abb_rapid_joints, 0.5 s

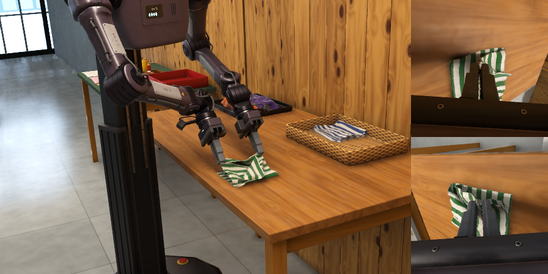R joints 36 9 -110 91 5 -96 33, 314 29 51, 59 -25 -76, -70 30 -65, 8. L joints -34 25 -14 111 -8 -31 -77, 365 161 50, 59 -26 -76, 70 -30 65, 3. Torso joints 880. Base. Camera 1283 -1042 588, -66 69 -30, 73 68 -6
T_ROB_R: MoveAbsJ [36.4,8.9,-110.2,90.6,5.3,-96.5,33.4], vmax, fine, tool0;
T_ROB_R: g_MoveTo 7.7;
T_ROB_L: MoveAbsJ [-34.1,24.5,-14.2,111.3,-7.9,-30.5,-76.6], vmax, fine, tool0;
T_ROB_L: g_MoveTo 2.8;
Set_torso [880.3];
Set_base [0.0,0.0,0.0];

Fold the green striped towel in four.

T_ROB_R: MoveAbsJ [37.1,4.0,-116.4,84.8,6.4,-98.1,37.8], vmax, fine, tool0;
T_ROB_R: g_MoveTo 5.7;
T_ROB_L: MoveAbsJ [-36.1,24.4,-14.8,107.1,-4.7,-20.5,-79.2], vmax, fine, tool0;
T_ROB_L: g_MoveTo 3.4;
Set_base [0.0,0.1,0.0];
